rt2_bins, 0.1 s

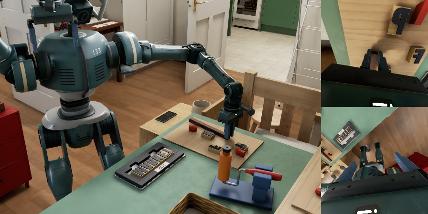R 318 -126 1328, 0 0 -100, 0 -100 0, 110. L 390 534 872, 1 0 -100, 26 -97 0, 19. Base. Camera 1369 -326 1627, -79 42 -44, 47 88 1

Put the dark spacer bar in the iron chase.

0 128 128 128 128 128 128 0 128 128 134 128 128 128 255 128 128 128
